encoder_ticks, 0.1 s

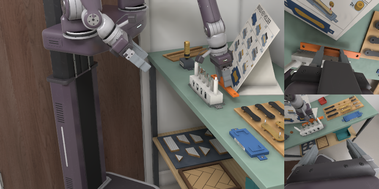R joints 40 -5 46 134 100 44 10, 327 -212 229, 58 40 -71, 54 -84 -3, 94. L joints -17 58 6 94 143 -20 -85, 504 102 64, 15 17 -97, 69 -72 -1, 49. Torso joints 835. Base. Camera 976 -1381 737, -45 79 -43, 88 48 -4
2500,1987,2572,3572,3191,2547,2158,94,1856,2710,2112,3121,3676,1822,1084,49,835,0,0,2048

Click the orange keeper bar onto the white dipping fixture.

2500,1986,2572,3572,3191,2547,2157,94,1841,2636,2095,3173,3720,1779,1054,39,835,0,0,2048
